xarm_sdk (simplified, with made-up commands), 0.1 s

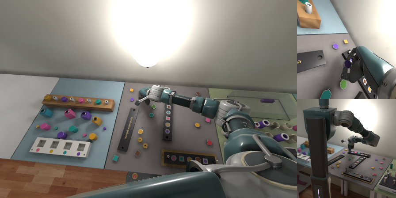R 540 -61 52, 0 0 -100, 93 35 0, 14, tips 17 27 106, 18 67 108, 7 45 63, -10 42 56, -22 42 51. Base. Camera 121 -15 753, 52 -9 -85, -17 -99 0
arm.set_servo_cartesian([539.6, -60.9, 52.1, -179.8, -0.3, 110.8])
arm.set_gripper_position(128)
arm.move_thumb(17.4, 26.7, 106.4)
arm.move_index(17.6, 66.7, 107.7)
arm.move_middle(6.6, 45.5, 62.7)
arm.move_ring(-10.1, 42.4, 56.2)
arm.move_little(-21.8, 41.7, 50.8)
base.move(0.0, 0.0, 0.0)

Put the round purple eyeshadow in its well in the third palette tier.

arm.set_servo_cartesian([589.5, -73.2, 48.4, -180.1, -0.3, 110.7])
arm.set_gripper_position(0)
arm.move_thumb(17.8, 32.3, 104.7)
arm.move_index(18.3, 60.9, 106.0)
arm.move_middle(6.6, 44.7, 63.3)
arm.move_ring(-10.2, 42.7, 56.2)
arm.move_little(-21.4, 41.7, 50.7)
